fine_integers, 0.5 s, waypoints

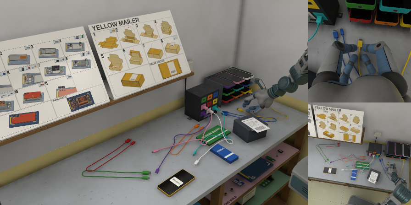R 678 -118 45, 66 22 -72, -26 -83 -49, 25, tips 0 -22 157, 22 0 157, 0 22 157, -22 0 157. Base. Camera -368 1014 854, 78 -41 -47, -47 -88 -1
67802,-11843,4450,-25289,5901,-8914,2495,0,-2225,15711,2183,0,15745,0,2170,15747,-2211,0,15735,0,0,0

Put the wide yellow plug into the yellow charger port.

68804,-11450,3784,-25212,6712,-9119,0,0,-1052,15307,371,0,14986,0,365,14994,-455,0,14972,2,0,5
